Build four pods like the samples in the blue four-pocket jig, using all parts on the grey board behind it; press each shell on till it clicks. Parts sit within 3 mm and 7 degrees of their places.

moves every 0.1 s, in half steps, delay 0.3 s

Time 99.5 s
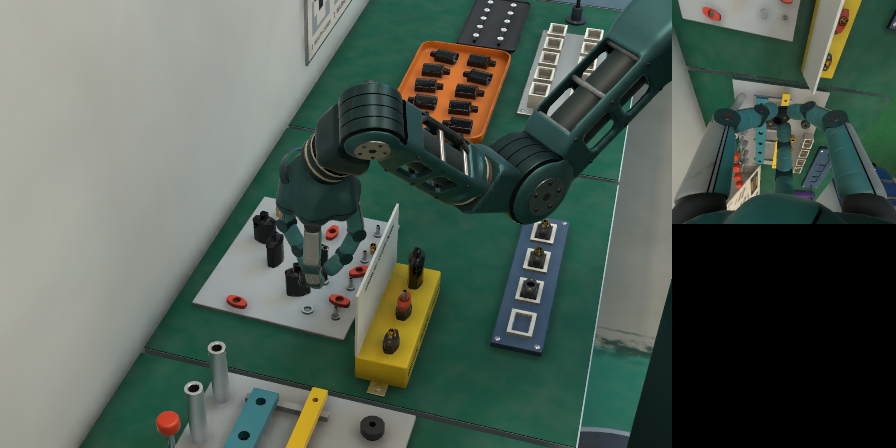C538 R500698478499600499582500442016t500483652i512507651m485509652e560679497

R590534506500462500500
R593536518500462498500
R594538528500464498500
R592542537498466500500
R590544546498468500500
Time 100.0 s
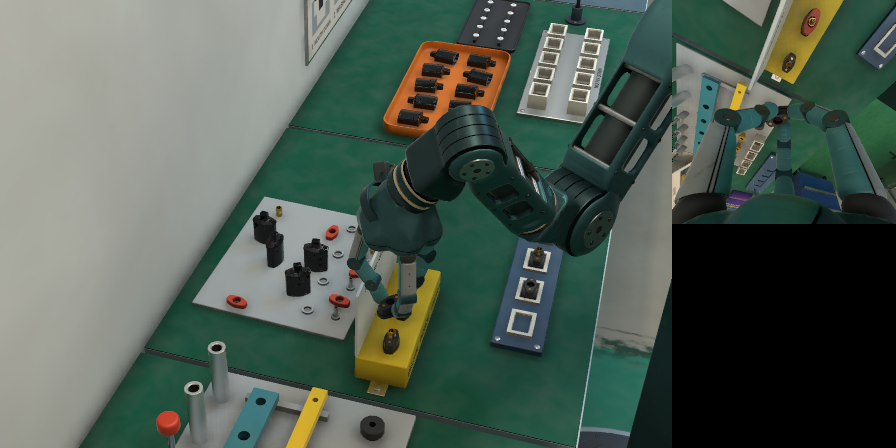C538 R521705476499600498595500470016t500483652i512507651m485509652e574691501

R585542553500468500500
R582544558500470498500
R577546561500474498500
R573550562500476500500
R569552561500476500500
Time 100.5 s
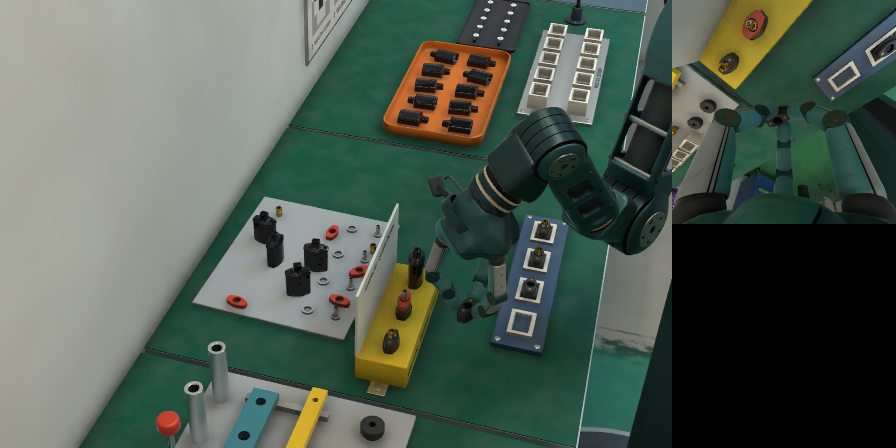C538 R545716488499600497600501501016t500483652i512507651m485509652e597705517

R559552553500480500500
R546550542500486500500
R527544526500492500500
R512534514
R503520505
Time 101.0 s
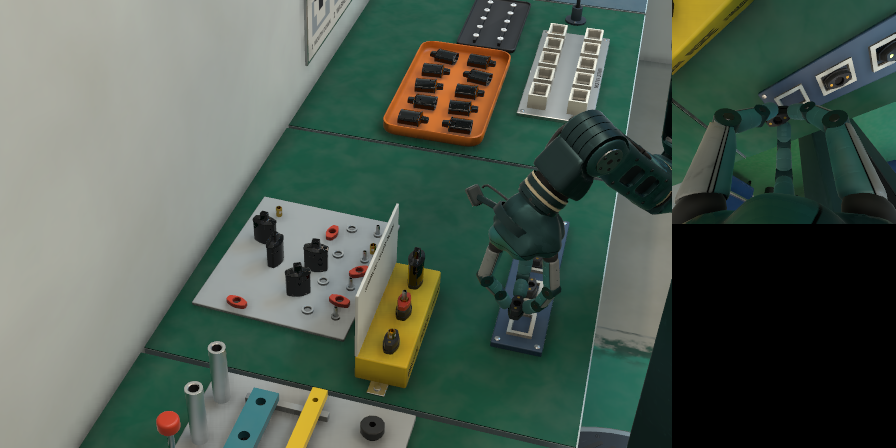C538 R564731504500600497597501523016t500483652i512507651m485509652e629706541

hold
hold
Rt500506497i497498499m508497496
Rm508497496
Rm508497496
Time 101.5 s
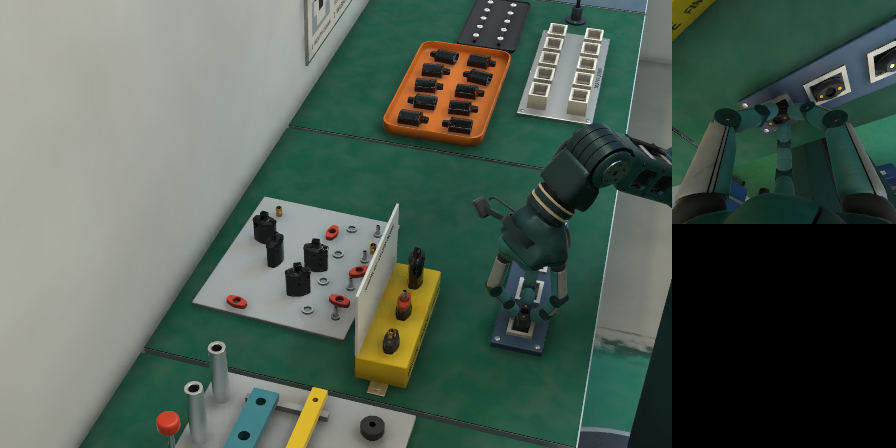C538 R566736506500600497597501524016t500483652i512507651m485509652e634704544

Rm508497496
Rm508497496
Rm508497496
Rm508497496
Rm508497496
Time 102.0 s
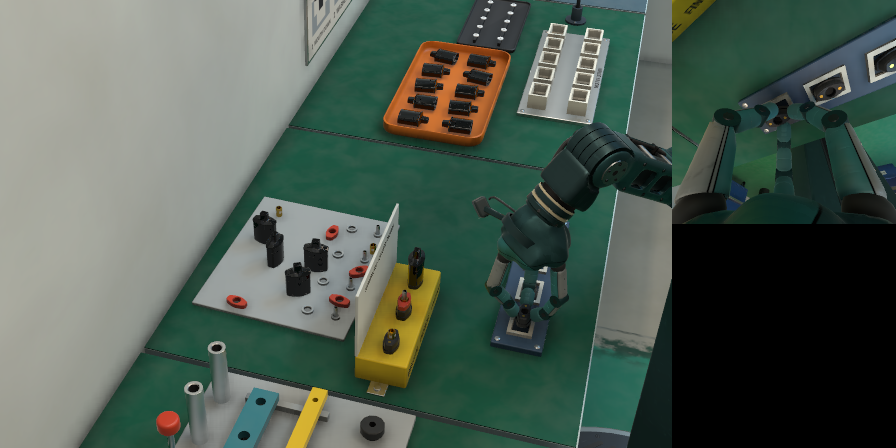C538 R565735506500600497597501524016t500483652i512507652m485509652e634704544

R500502500502500500500m508497496
R498502499504502499500m508497497
R498504499m508497497
R500506498m508497497
R500508500m509497496
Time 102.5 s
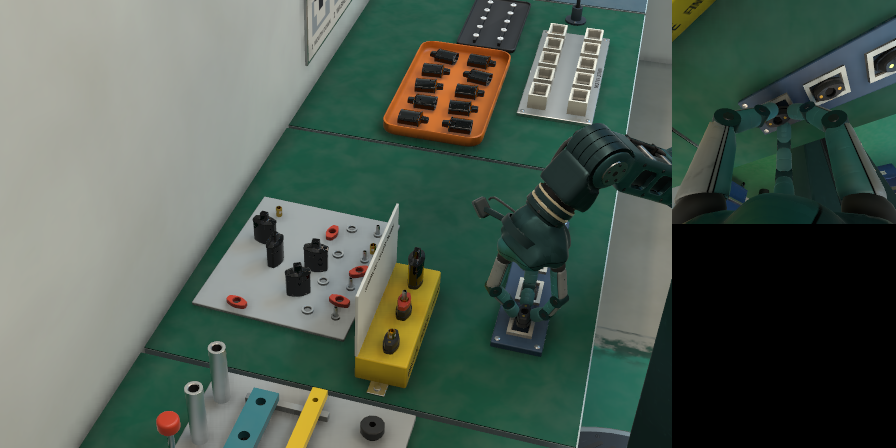C538 R565736506500600498597500524016t500483652i512507652m485509652e634704544

R500506500m509497496
Rm509497496
R500502500m509497496
Rm509497496
Rm509497496
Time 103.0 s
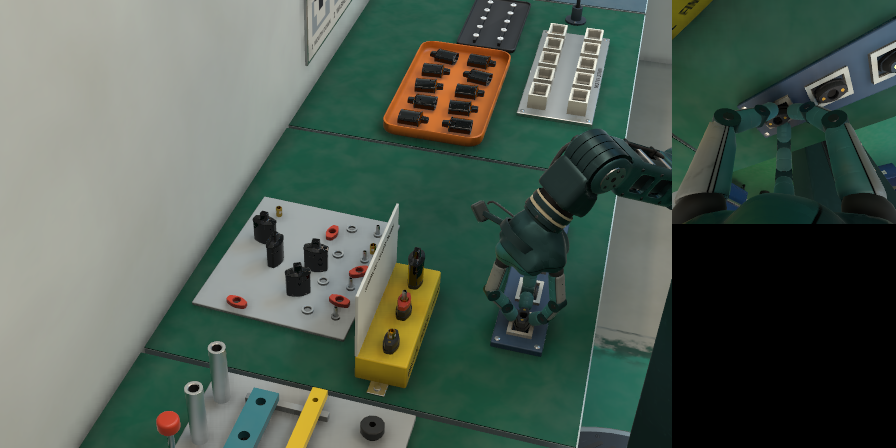C538 R565737506501600498597500523016t500483652i512507652m485509652e633704544

Rt500504498i498499499m506498498
Rt500502499i499500499m502499499
R500498500t500499500i501500500m499500500
Rt500499500i501501500m499501500
Rt500498500i502501500m499501500
Rt500498500i503502500m498501500
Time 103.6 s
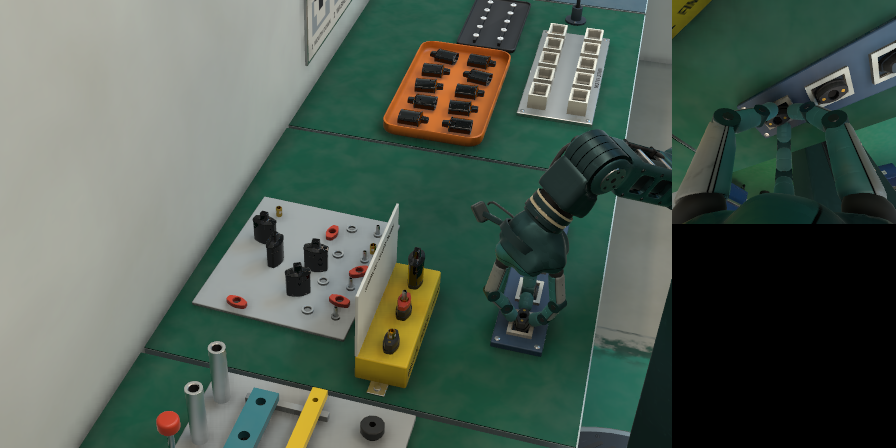C538 R565737506501600498597500523016t500482652i512507652m484509652e634704544

Rt500497500
Rt500498500i504502501
Ri504502501
hold
hold
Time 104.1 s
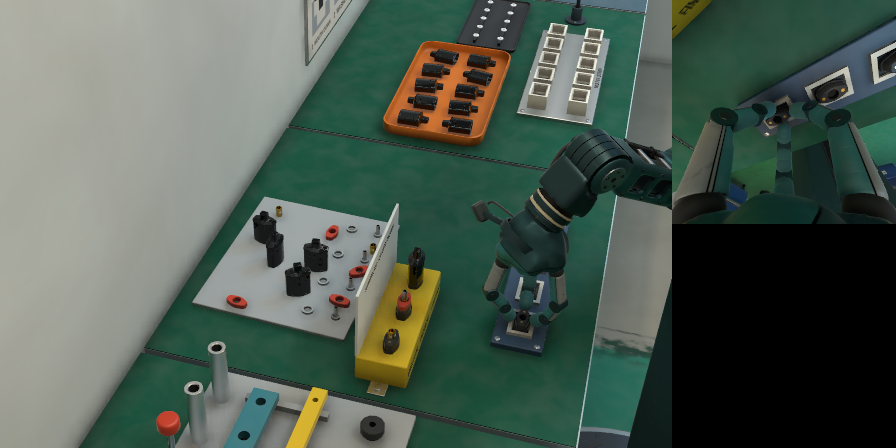C538 R565737506501600498597500523022t500479652i515509652m482510652e634704544

R500496500
R500484500e500482500
R500470500e500468500
R500468500e500464502
R500478500e500476500
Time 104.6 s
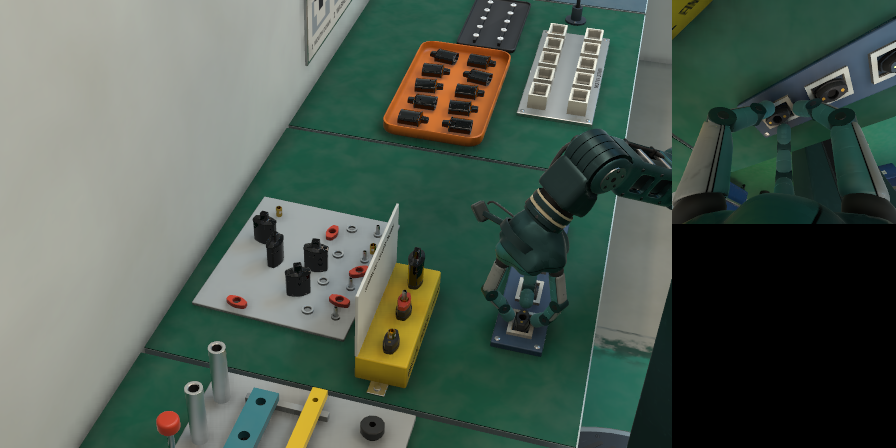C538 R565736506500600498597500523026t500478652i518511653m481511652e633703544

hold
hold
hold
R500500500
hold
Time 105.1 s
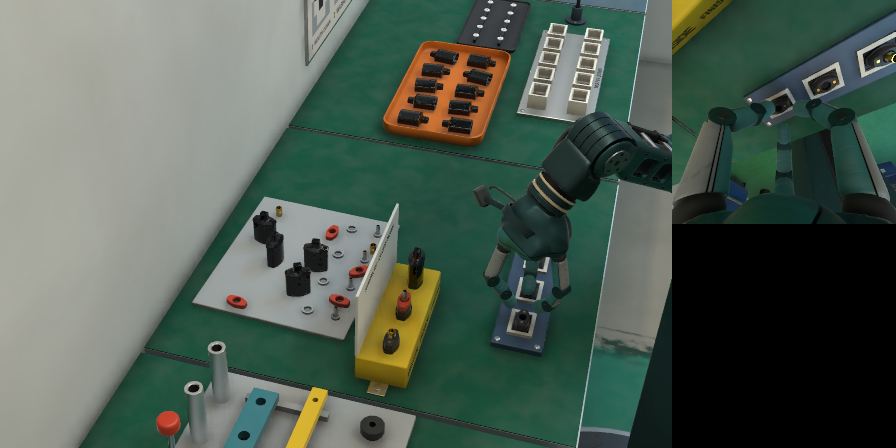C538 R565731506501600498597500523026t500478652i518511653m481511652e633698544

R500494500
R496478501500502500500
R484462504500506500500t500504500i496497500m504498500
R465450507500510500500
R443442512502516500500t500504500i495497500m504497500
R426438517502520500500i497498499m503498499
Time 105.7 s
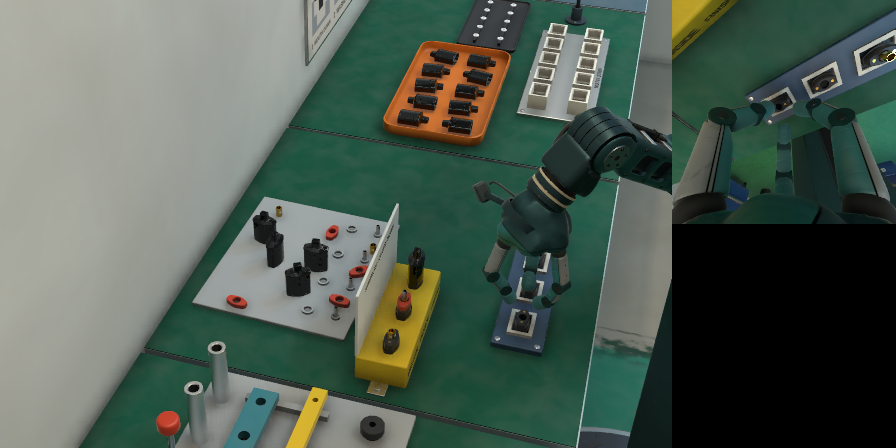C538 R565728506500600498598500522026t500478652i518511653m481511652e633698543

R417438523501522498500t500508497i490494495m510494495
R412442528501524498500t500501500i499499500m501500500
R411446531502524500500t500505498i493496497m506496497
R412448534502524501500t500498502i504502503m496502503
R413450540502522501500i504502502
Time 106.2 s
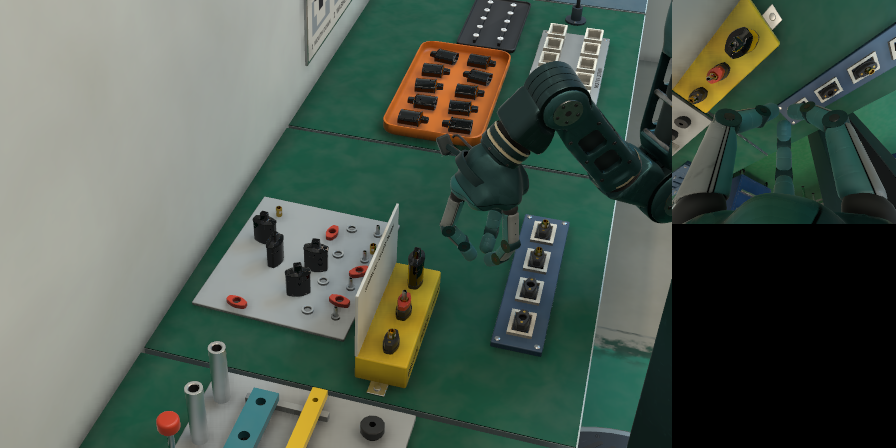C538 R547712510501600498600499505008t500486651i510506650m490506650e611701530

R412454545500522500500i505503502m496502502
R413458549500520500500
R412462553502520501500
R416466558502518501500
R417470562500518502500
